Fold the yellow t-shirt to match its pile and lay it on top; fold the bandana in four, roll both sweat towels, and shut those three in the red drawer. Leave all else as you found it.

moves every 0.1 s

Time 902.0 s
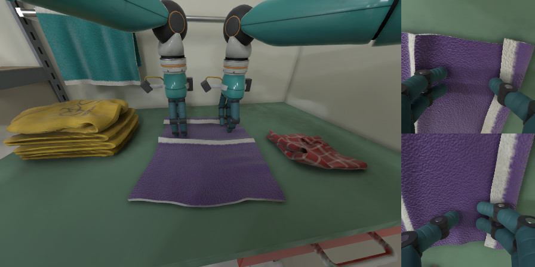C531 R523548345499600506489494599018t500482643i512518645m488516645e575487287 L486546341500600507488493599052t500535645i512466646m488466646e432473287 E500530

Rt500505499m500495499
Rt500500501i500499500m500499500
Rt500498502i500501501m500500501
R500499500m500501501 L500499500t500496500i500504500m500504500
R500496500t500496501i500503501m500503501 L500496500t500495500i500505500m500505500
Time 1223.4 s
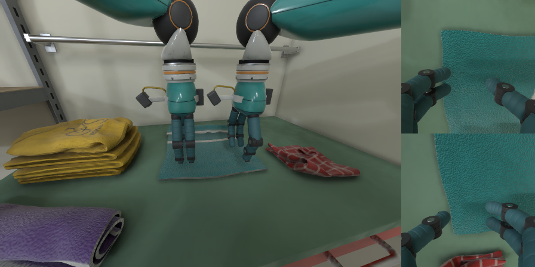C525 R527542322500600500489500599044t500469646i512530647m488530647e591476285 L492541319501600500489500599044t500531645i512470647m488470647e430457286 E500524

R499503502500499500500 L500503500500499500500
R498506504500497500500 L499505499500498500500
R498507505500496500500 L499507498500497500500
R499507504500497500500 L500507498500497500500
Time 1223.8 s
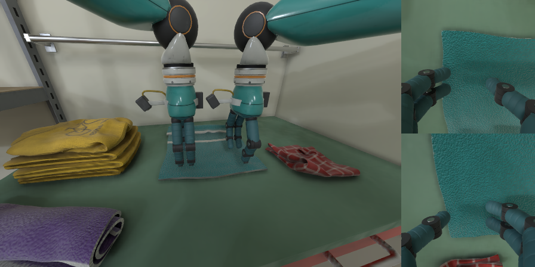C525 R526544324500600500486500599044t500469646i512530647m488530647e590478285 L492543318501600500486500599044t500531645i512470647m488470647e430458286 E500524

R500508503500498500500 L500507499500497500500
R500508502500498500500 L500508500
R500508500 L500509500
R500509500 L500509500
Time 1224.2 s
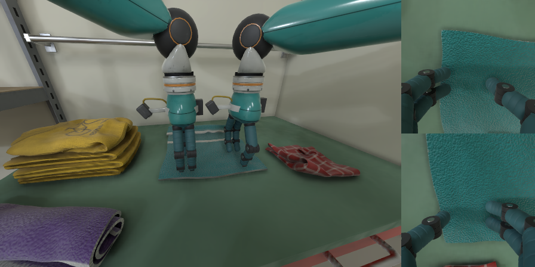C525 R526548324500600500483500599044t500469646i512530647m488530647e589480285 L492547318501600500484500599044t500531645i512470647m488470647e430461286 E500524

R499509500 L500508500
R499508500 L500508500
hold
hold
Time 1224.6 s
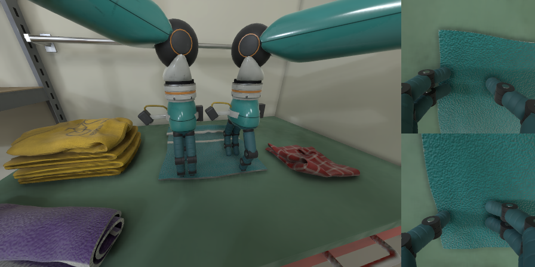C524 R526550325500600500483500599044t500469646i512530647m488530647e588481285 L492549318501600500484500599044t500531645i512470646m488470647e431462286 E500524

L500503500499500500500
hold
Rt500501500
Ri500501500 Lt500499500
Lm500499500
Li500499500
Rt500505500i500496500m500496500 Lt500496500i500503500m500504500
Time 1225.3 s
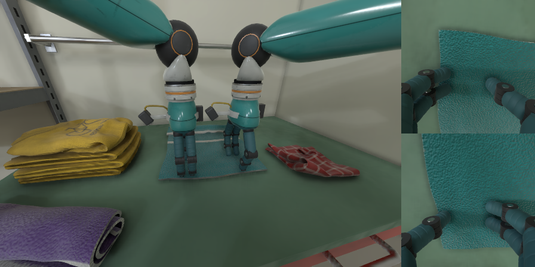C524 R526550325500600500483500599044t500469646i512530646m488530647e588481285 L492550318501600499484501599043t500531645i512470646m488470646e431463287 E500524

R500502501i500495500m500495500 L499502501t500495500i500504500
R500502503t500505500m500495500 L499502503501500500500t500495500m500505500
R500502504t500505500i500495500m500495500 L499503504t500495500i500504500m500505500
R500502503t500505500i500495500m500495500 L499503504t500495500i500504500
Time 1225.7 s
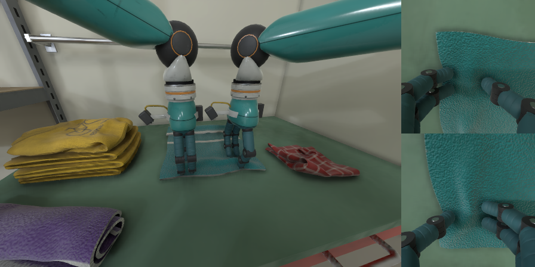C524 R526550326500600500483500599032t500475646i512524646m488524647e588481286 L492550319501600500484500599033t500525645i512474646m488475646e431463287 E500524

R500502503t500505500i500496500m500495500 L499502504t500495500m500504500
R500502504t500505500i500496500m500495500 L499502504t500495500i500504500m500504500
R500502504t500505500i500496500m500495500 L499503503t500495500m500504500e503498500
R500502503t500505500i500496500m500495500 L499503503t500495500i500503501m500504500
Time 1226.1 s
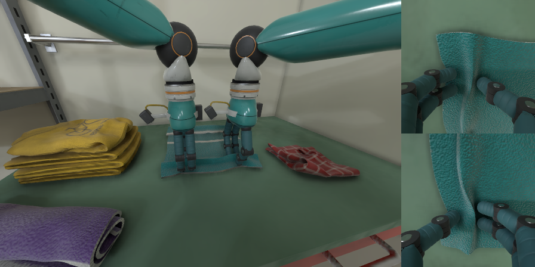C524 R525550327500600500483500599021t500481645i512519646m488518646e587481286 L491550320501600500484500599023t500519645i512478646m488479646e431463287 E500524

R500502503t500505500i500496500m500495500 L499502503t500495500i500503501m500504500
R500502504t500505500i500496500m500495500 L499502503t500495500i500504500m500504500
R500502504t500505500m500496500 L499503504t500495500i500504500m500504500
R500502504t500505500i500497501m500496500 L499503504t500495500i500504500m500504500
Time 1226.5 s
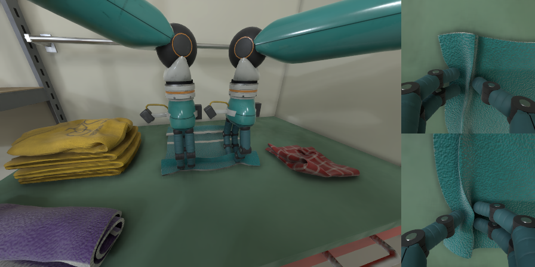C524 R525550328500600500483500599011t500486646i512515646m488513646e586481286 L491550322501600500484500599013t500513645i512482646m488483646e432463287 E500524

R500502503t500505500i500497501m500496500 L499503503t500496500i500504500m500504500
R500502503t500501500i500496501m500496501 L499503503t500495500m500504500
Ri500495500m500495500 Lt500495500i500504500m500505500
Ri500494500m500494500 Lt500495500m500505500
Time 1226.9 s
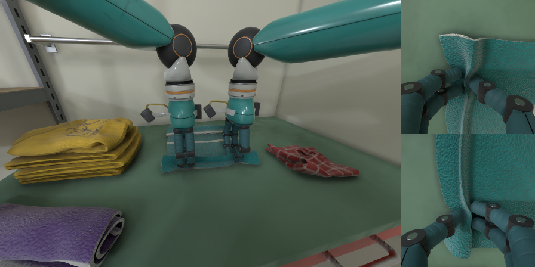C524 R525550329500600500483500599009t500485647i512511647m488511647e585481286 L491550323501600500484500599007t500509646i512484646m488485647e432463287 E500524

Ri500494499m500493499 Lt500495500i500504501m500506500
Ri500494499m500493499 Lt500499499i500504500m500506499
Ri500494500m500498499 Li500505500m500502499
Ri500494500 Li500506499
Ri500493499 Li500506499
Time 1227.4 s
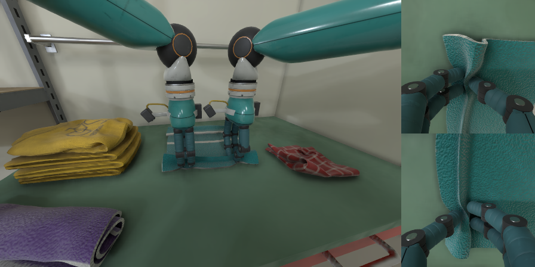C524 R525550329500600501483499599007t500484647i512506648m488510647e585481286 L491549323501600500484500599005t500510646i512487647m488487647e432463287 E500524

Rt500506498i500496498m500495499 Lt500497499i500502499m500504499
Rt500510496i500494496m500492497 Lt500493497i500505498m500507498
R501501500t500514494i500491495m500489496 L499502500t500489495i500508497m500510497
R501493498t500514494 L499493499t500489495m500509496
R501483497 L499483497m500508497
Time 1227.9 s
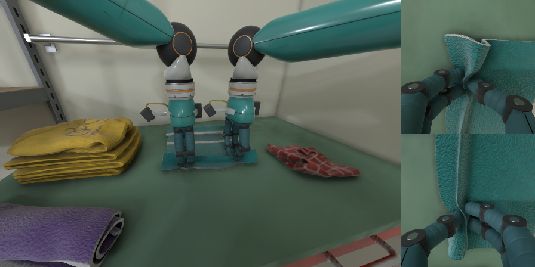C525 R525549329500600500483500599001t500487646i512504646m488505646e585481286 L491548322501600500484500599001t500507645i512488646m488490646e432462287 E500524

R502477497501500500500 L500477497501500501500
R502476496501500500500 L500476498
R502477497501500500500 L500477497501500500500
R501477497501500500500e505485499 L500477497502500500500e496482496
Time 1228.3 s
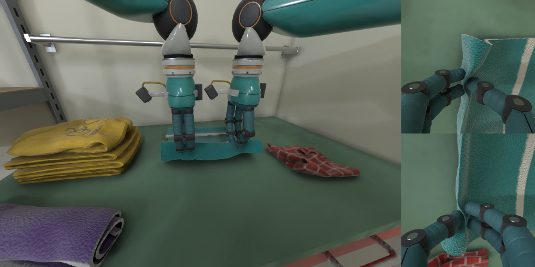C524 R525538328499600502483498599001t500487646i512504646m488505646e588476286 L491538321500600502484498599000t500507645i512489646m488489646e430456285 E500524

R501478496502500500500e506484499 L499477497502499501500
R502477496502500500500 L500476496502499501500
R502478495502500500500 L500478495502500501500
R502477494502500500500 L500477495
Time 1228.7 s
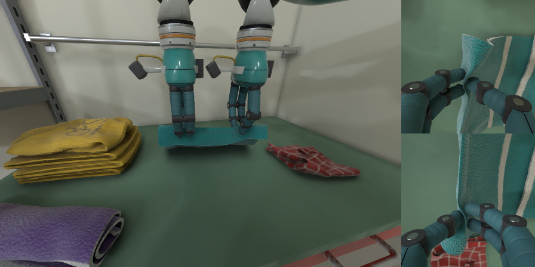C525 R526528326499600506483494598001t500487646i512504646m488505646e591469285 L491527319499600505483494598000t500507645i512489646m488489646e428448283 E500524

R502478494 L500477495501500500500
R502478494501500500500 L500478494502500500500
R502478493502500500500 L500478494e498483494
R502477493502500500500 L500477494501500501500
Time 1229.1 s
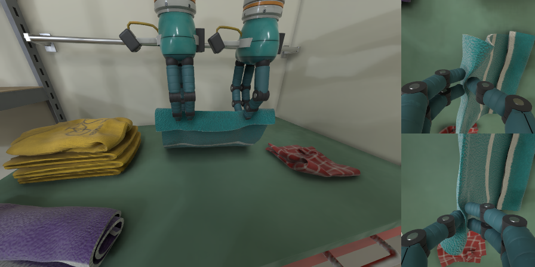C525 R526518323498600508483492598001t500487646i512504646m488505646e593464284 L492517317500600508484492598001t500507645i512489646m488489646e427442281 E500524

R502477493502500500500 L500477493502500501500
R502478493 L500477493
R502478493502500500500 L500478493502500500500
R503478492502500500500 L500478492502500501500
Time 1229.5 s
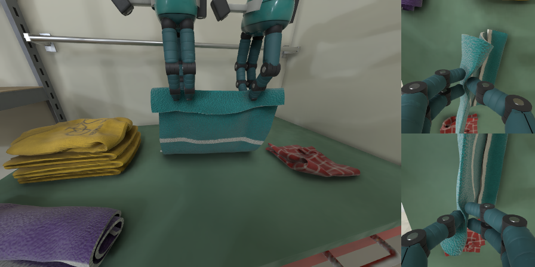C525 R527508320498599511483488598001t500487646i512504646m488505646e595459283 L492507314499599511484489598001t500507645i512489646m488489646e426436278 E500524

R503478491502500500500 L501478491502500501500
R503478491502500500500e505486494 L501478491502500501500
R503479491502500500500e505486494 L500478491502500500500
R503479490502500500500e505487494 L500478490502500500500
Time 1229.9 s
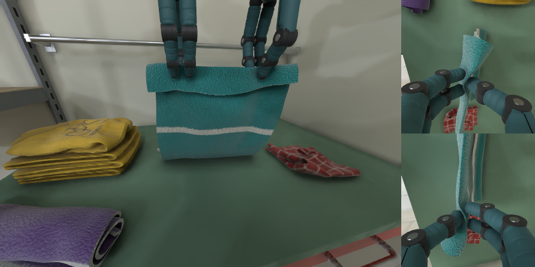C525 R527498316497599515483485597001t500487646i512504646m488505646e597453280 L493497310499599515484485598001t500507645i512489646m488489646e425431275 E500524

R503480489501500500500 L500480490501500501500
R503478490502500500500 L501479490502500501500
R503480490502500500500 L501479489502500501500e500485491
R503479489502500500500 L500479489502499501500e500485490
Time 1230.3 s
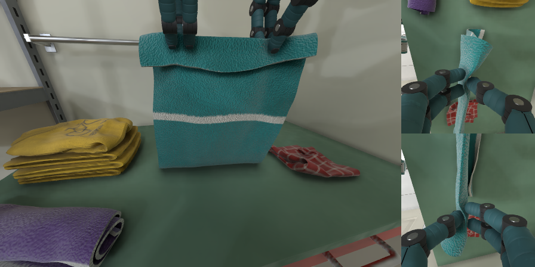C525 R528489311497598518483482597001t500487646i512504646m488505646e599448278 L494488305498598518484482597001t500507645i512489646m488489646e425425272 E500524

R503479489502500500500 L500478489502499501500e499487491
R503478489503500500500 L501478489503500501500e499487490
R503481489502500500500 L500481489502500501500e498490492
R503478489502500500500 L501477489502500500500e498488490
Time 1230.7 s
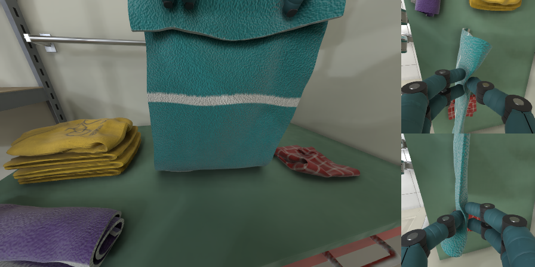C525 R529479307496597522483478596001t500487646i512504646m488505646e600443275 L495479301497598522484478596001t500507645i512489646m488489646e425419268 E500524

R504481488502500500500 L500480489502500501500e500489491
R504479488503500500500 L500479488503500501500
R504479488503501500500 L501479487503500501500
R503482488503501500500e504486491 L500482488502500501500
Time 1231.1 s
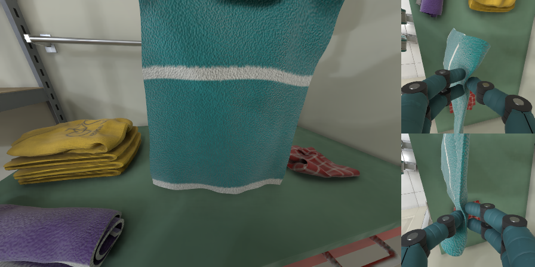C524 R530471302495596526484474595001t500487646i512504646m488505646e601439273 L495470296497597526484474595001t500507645i512489646m488489646e425415264 E500524

R502489492e504488492 L500488493
R502496498
L499500500
hold
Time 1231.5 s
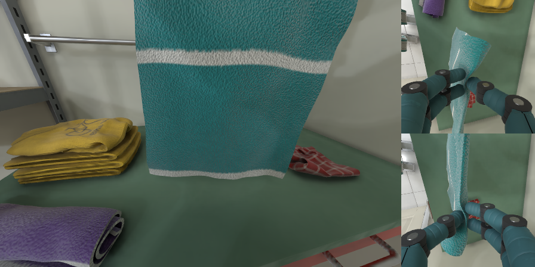C525 R530467300495596528484472595001t500487646i512504646m488505646e602435271 L496466294496596527484473595001t500507645i512489646m488489646e425413263 E500524

hold
hold
hold
hold
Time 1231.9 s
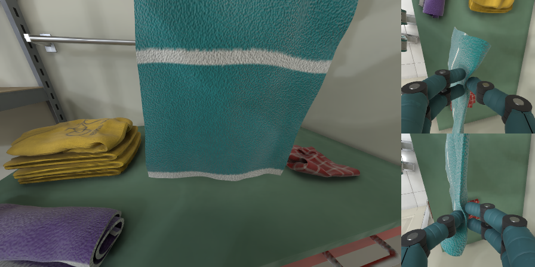C524 R530467299495596528484472595001t500487646i512504646m488505646e602435271 L496466294496596527484473595001t500507645i512489646m488489646e425413263 E500524

hold
hold
hold
hold
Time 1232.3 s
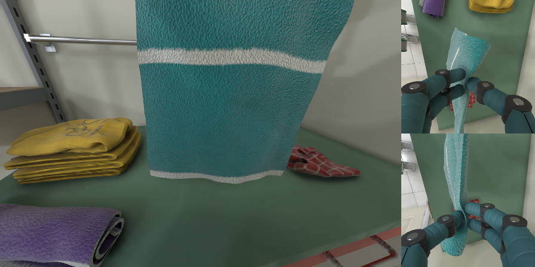C525 R530467299495596528484472595001t500487646i512504646m488505646e602435271 L496466294496596527484473595001t500507645i512489646m488489646e425413263 E500524

hold
hold
hold
hold
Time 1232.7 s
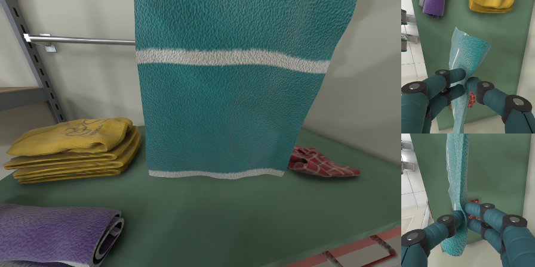C525 R530467299495596528484472595001t500487646i512504646m488505646e602435271 L496466294496596527484473595001t500507645i512489646m488489646e425413263 E500524

hold
hold
hold
hold
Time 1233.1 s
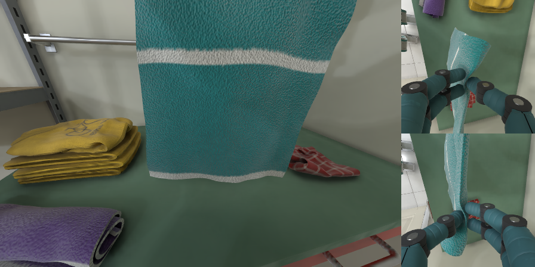C525 R530467299495596527484472595001t500487646i512504646m488505646e602435271 L496466294496596527484473595001t500507645i512489646m488489646e425413263 E500524

hold
hold
hold
hold
hold
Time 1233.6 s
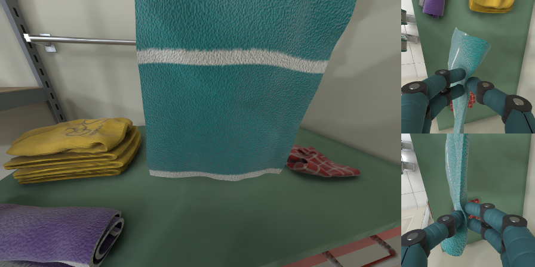C525 R530467299495596528484472595001t500487646i512504646m488505646e602435271 L496466294496596527484473595001t500507645i512489646m488489646e425413263 E500524

hold
hold
hold
hold
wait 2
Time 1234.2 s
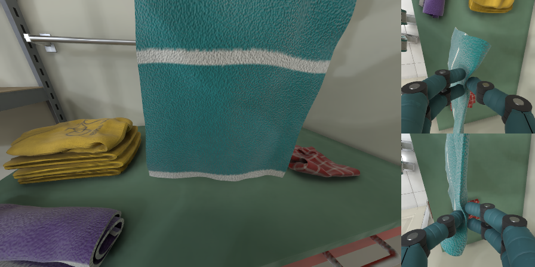C525 R530467299495596527484472595001t500487646i512504646m488505646e602435271 L496466294496596527484473595001t500507645i512489646m488489646e425413263 E500524

hold
hold
R502508501 L498508500
R502516501 L498516500501499501500
R502520501 L498520501
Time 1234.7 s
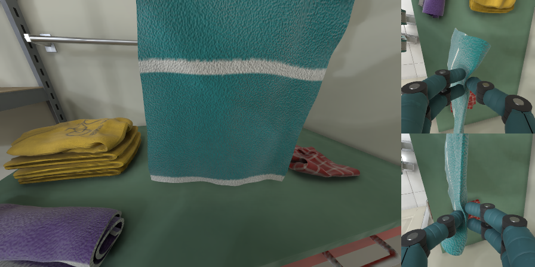C524 R530470300495596527484472595001t500487646i512504646m488505646e603437271 L496470294496596527484472595001t500507645i512489646m488489646e425414263 E500524

R502519502 L498520501e498504503
R502519503500499499500 L497520502e499504503
R501518504 L497519503
R501515509 L496516508
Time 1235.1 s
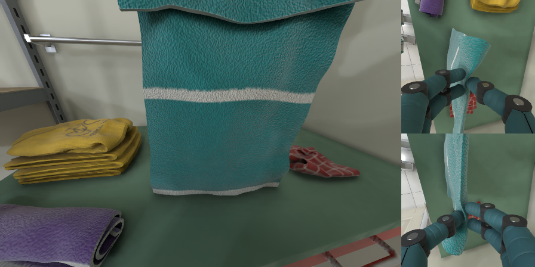C524 R530478301495596528483472595001t500487646i512505646m488505646e604441272 L495478294496596528484472595001t500507645i512489646m488489646e425416265 E500524

R500512514 L495512514
R499509517 L495509517
R499508518 L495508518
R500508518 L495508518
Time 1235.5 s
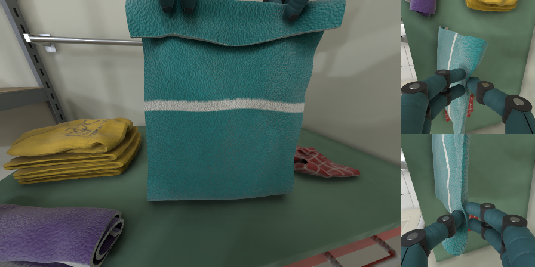C525 R529482307495596527483472595001t500487646i512505646m488505646e602443274 L494482301496596527484472595001t500507645i512489646m488489646e425420268 E500524

R500509518 L495509518
R499508518 L495509518e501505504
R499508518 L495509518
R499510518 L495509517
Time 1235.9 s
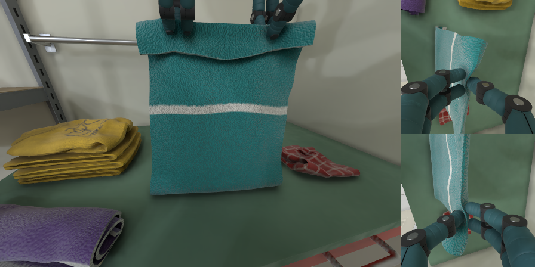C525 R528485315495596527483472595001t500487646i512505646m488505646e600446277 L493485308496596527484472595001t500507645i512489646m488489646e425422270 E500524

R499511517 L495511517
R500512516 L496512516
R500513515 L496513515
R500513515500500500500 L496514515
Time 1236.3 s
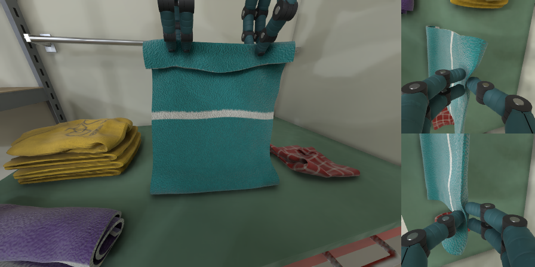C525 R527490321495596527483472595001t500487646i512505646m488505646e597449279 L492490315496596527484472595001t500507645i512489646m488489646e425426273 E500524

R500514514 L496514514
R500515514 L496515514
R500515514 L496516514
R500516513 L496516513
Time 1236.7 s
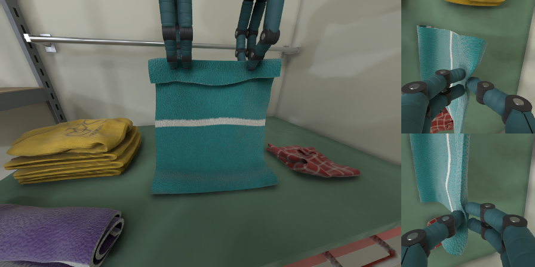C525 R526496327495596527483472595001t500487646i512505646m488505646e595453281 L491496321496596527484472595001t500507645i512489646m488489646e426430275 E500524

R500516512 L496516512e502506504
R500516512 L496516512
R500516512e496505503 L496516512
R500517511 L496516512
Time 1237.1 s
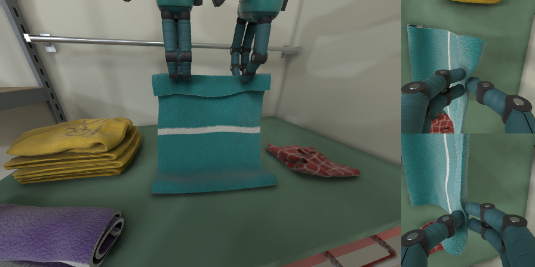C525 R525503332495596527483472595001t500487646i512505646m488505646e593456283 L490502326496596527484472595001t500507645i512489646m488489646e427433277 E500524

R500516512 L496517511
R500517511 L497517511
R500517511 L496517511
R500517511 L496517511
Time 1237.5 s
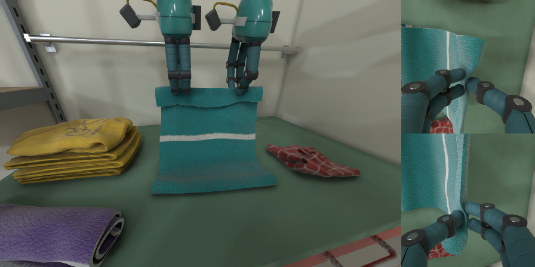C525 R524510336495596527483472595001t500487646i512505646m488505646e591459284 L489509330496596527484472595001t500507645i512489646m488489646e428438280 E500524

R501517511 L497518511
R501518510 L497518510
R500518510 L496518510
R500518510 L496517510
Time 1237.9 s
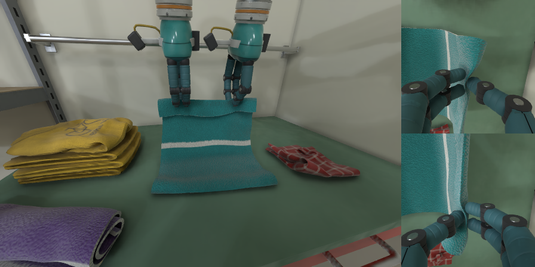C525 R523517341495596527483472595001t500487646i512505646m488505646e589463285 L488516335496596527484472595001t500507645i512489646m488489646e429443282 E500524

R500517510 L497518510501499501500
R501518510501500500500 L497518510e504508503
R501518510 L497518509501500500500e503508503
R500518509501500500500 L497518509501500500500
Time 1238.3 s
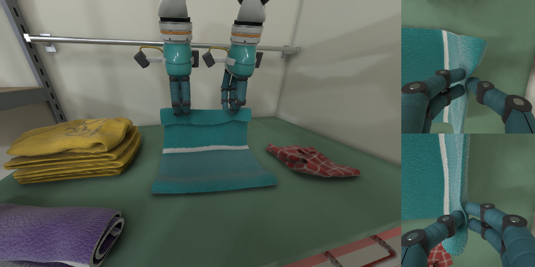C525 R523524345495596528484472594001t500487646i512505646m488505646e587467286 L488523339495596528484471594001t500507645i512489646m488489646e430447283 E500524

R500517508 L496517508
R501511506 L497511505
L498505502
R502501500
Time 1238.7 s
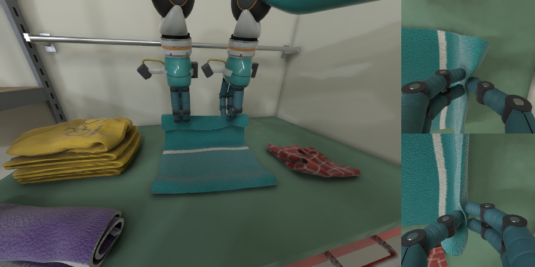C525 R522528347495596528483471594001t500487646i512505646m488505646e586470287 L487528341495596529484471594001t500507645i512489646m488489646e431450284 E500524

hold
hold
hold
hold
R502491497 L499491497
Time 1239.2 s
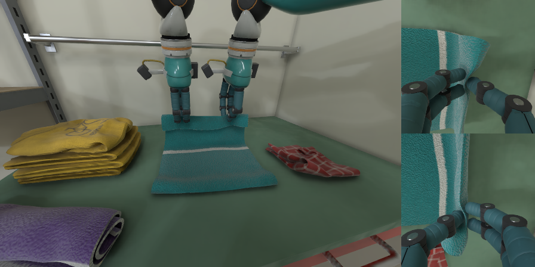C525 R522528347495596529483471594001t500487646i512505646m488505646e586470287 L487528341495596529484471594001t500507645i512489646m488489646e431450284 E500524

R503482494 L499482494
R504477492 L499478492
R504479491499500499500e505485498 L500479490499500500500
R504479490 L500478490
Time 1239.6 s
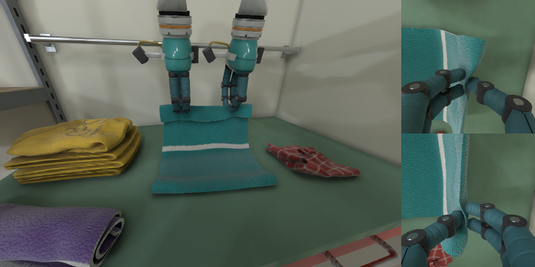C524 R523519343495596528483471594001t500487646i512505646m488505646e588465286 L488519337495596529484471594001t500507645i512489646m488489646e429445283 E500524

R504479490 L499479490e498485494
R504479490499501500500 L500479490e498484494
R504479489 L500479489e498486494
R504482489499500499500 L500482489
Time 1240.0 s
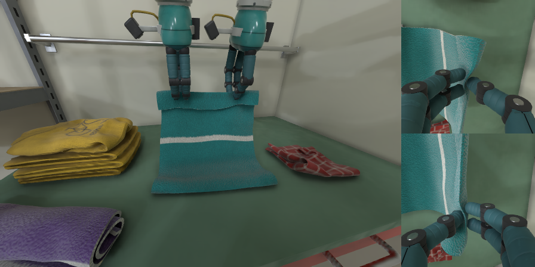C524 R524511339495596527484472595001t500487646i512505646m488505646e590460285 L489510333496596528484471594001t500507645i512489646m488489646e428439280 E500524

R503478489 L500477489
R504481488 L500480488
R504480488 L500480488499500501500
R504480488 L500480487
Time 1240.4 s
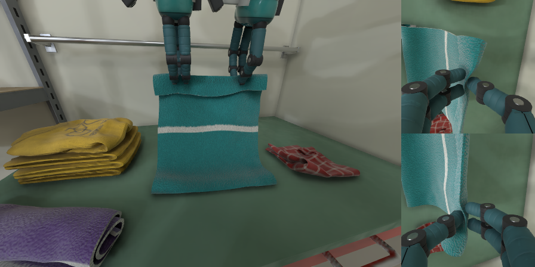C525 R524501334495596528483472595001t500487646i512505646m488505646e592455283 L490501327495596528484472595001t500507645i512489646m488489646e427434277 E500524

R504480488 L500480487
R505480487 L500480487e498486492
R504481486 L500481487
R505481487 L501481487
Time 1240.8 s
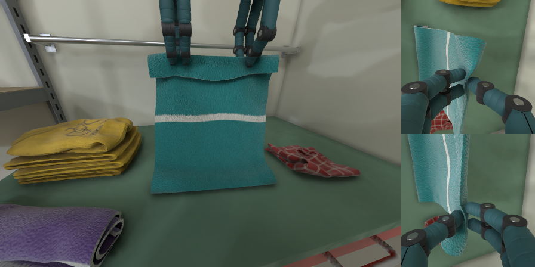C525 R525493328495596527483472595001t500487646i512505646m488505646e594451281 L490492322495596528484472595001t500507645i512489646m488489646e426428274 E500524

R505481487 L501481486
R504481486 L500481486
R504481486 L500481486
R505481486 L500481485
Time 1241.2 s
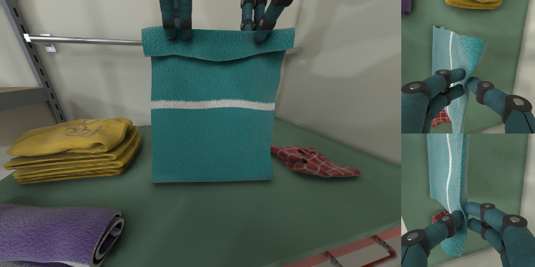C525 R526484322495596527483472595001t500487646i512505646m488505646e596446279 L492484316495596528484472595001t500507645i512489646m488489646e426424271 E500524

R505483485 L501482485
R505483485 L501483484e499488491
R505484484e505487493 L500484483e499487490
R505485482 L500485482
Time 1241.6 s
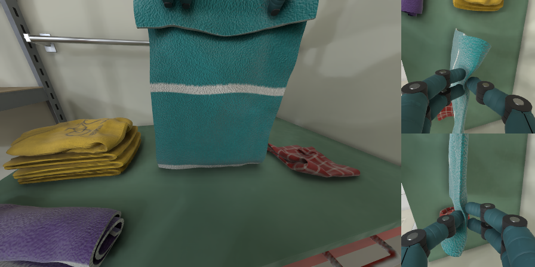C525 R528477315495596527483472595001t500487646i512505646m488505646e598442276 L493476308495596528484472595001t500507645i512489646m488489646e425419268 E500524

R505486481 L501486481
R505487480 L501487480
R506491481 L501490480
R505495488 L500495488
